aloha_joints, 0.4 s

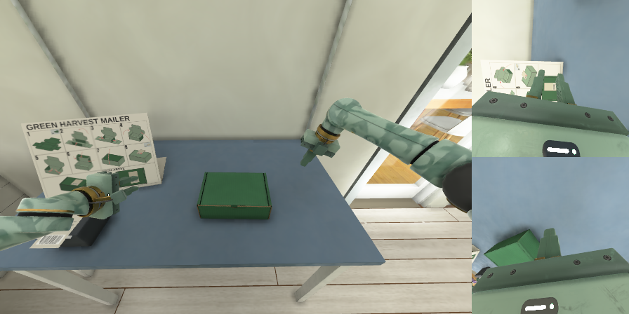R joints 92 38 -78 65 123 -100 73, 637 -260 133, 7 25 -97, -28 -92 -26, 0. L joints 41 82 -51 130 30 -46 -10, 524 331 140, 84 -15 -52, -51 8 -86, 24. Torso joints 259. Base. Head 0 39. Camera 185 0 525, 78 0 -63, 0 -100 0
[0.723, 1.440, -0.889, 2.271, 0.524, -0.802, -0.169, 0.22, 1.611, 0.662, -1.360, 1.131, 2.140, -1.741, 1.275, 0.00, 0.259, 0.000, 0.000, 0.000, 0.000, 0.680]

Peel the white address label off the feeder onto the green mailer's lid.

[0.601, 1.543, -0.878, 2.213, 0.109, -0.569, 0.081, 0.22, 1.611, 0.662, -1.360, 1.131, 2.140, -1.741, 1.275, 0.00, 0.259, 0.000, 0.000, 0.000, 0.002, 0.680]
